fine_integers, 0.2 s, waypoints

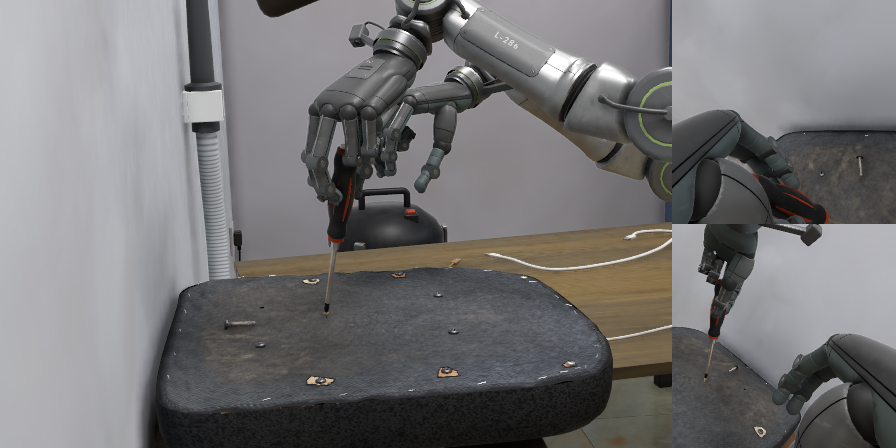R 829 -82 374, 27 41 -87, 70 54 47, 44, tips 18 24 148, 28 86 149, 8 86 149, -12 48 79, -26 47 71. L 879 175 408, 8 5 -100, -57 -82 -9, 24, tips 17 -34 147, 29 -74 149, 8 -77 149, -12 -50 67, -26 -49 61. Camera 677 1450 672, 16 -96 -23, -99 -15 -4
82889,-8228,37391,12632,26928,7726,4420,1798,2446,14779,2829,8646,14868,758,8645,14911,-1156,4810,7856,-2558,4661,7114,87878,17484,40777,-29247,9217,-988,2386,1728,-3393,14733,2868,-7432,14910,771,-7686,14906,-1163,-4996,6674,-2591,-4915,6069

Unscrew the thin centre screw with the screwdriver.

82872,-8233,37391,12630,26925,7712,4428,1785,2427,14779,2827,8650,14866,761,8708,14837,-1159,4818,7785,-2536,4662,7117,89006,18117,40834,-26720,15108,-874,3381,1677,-2841,14731,2817,-8134,14908,767,-8240,14904,-1163,-4846,6924,-2541,-4715,6319
